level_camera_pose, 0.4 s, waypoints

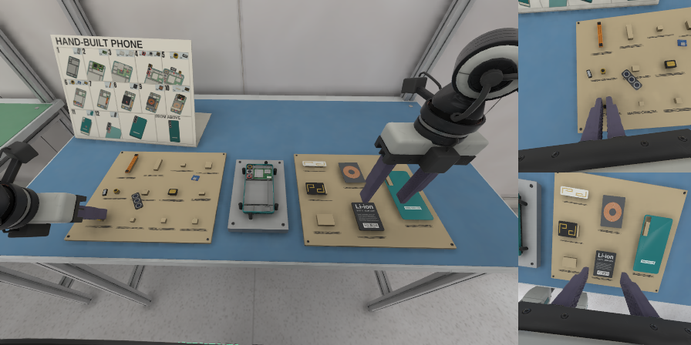R 259 358 243, -1 100 0, 100 1 -2, 66. L -378 433 241, -2 90 44, 100 0 3, 8. Base. Head 2 50. Camera 457, 0 76 65, 100 0 0
R565590311499600500600501498066 L405608310498590544600500503008 B500500500 E500500

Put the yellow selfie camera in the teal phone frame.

L411604313498590544600500503005
